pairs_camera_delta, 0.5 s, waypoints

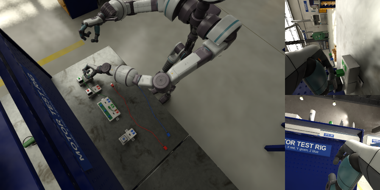R -353 -348 877, -31 90 31, -63 5 -78, 18, tips 24 31 134, 25 85 135, 9 54 93. L -495 -163 1148, -78 58 22, 54 81 -23, 0, tips 25 -47 133, 28 -64 136, 9 -56 78. Base. Camera 1969, 8 -38 -92

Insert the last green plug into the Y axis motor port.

R: position x=-3 y=+1 z=+0 rotation rx=+0.1 ry=+0.2 rz=+0.0 grip=+1 thumb thumb_x=+0 thumb_y=+0 thumb_z=+0 index index_x=+0 index_y=+0 index_z=+0 middle middle_x=+0 middle_y=+0 middle_z=+0 | L: position x=-1 y=-1 z=-2 rotation rx=-1.9 ry=+0.9 rz=-0.6 grip=+1 thumb thumb_x=+4 thumb_y=-28 thumb_z=-19 index index_x=+7 index_y=+27 index_z=-23 middle middle_x=+0 middle_y=+0 middle_z=+0 | base forward=+0 left=+0 turn_left=+0.0
